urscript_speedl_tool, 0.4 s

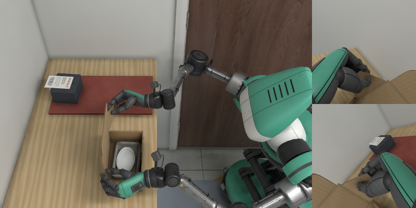R -169 1032 895, -81 25 -54, -55 0 83, 8, tips 15 31 125, 21 54 126, 4 54 126, -13 61 122, -28 56 109. L -164 1027 601, -82 24 52, 54 1 84, 7, tips 15 -32 124, 21 -54 127, 4 -54 126, -13 -61 122, -29 -55 110. Base. Camera 2024, 0 75 67, 100 0 0

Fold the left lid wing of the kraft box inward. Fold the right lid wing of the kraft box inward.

speedl(in_tool([-0.006, -0.064, -0.017, -0.52, -0.01, 0.12]), a=5) # right
rq_move(255) # right
set_thumb([0.005, 0.038, -0.011]) # right
set_index([0.001, -0.008, -0.006]) # right
set_middle([0.000, -0.011, -0.005]) # right
set_ring([-0.001, -0.002, 0.000]) # right
set_little([0.000, 0.000, 0.000]) # right
speedl(in_tool([-0.005, 0.068, -0.017, 0.50, 0.01, -0.11]), a=5) # left
rq_move(255) # left
set_thumb([0.004, -0.035, -0.012]) # left
set_index([-0.002, 0.014, -0.009]) # left
set_middle([0.000, -0.002, -0.004]) # left
set_ring([0.000, 0.001, -0.003]) # left
set_little([0.003, 0.005, -0.002]) # left
set_base([0.000, 0.000, 0.000])
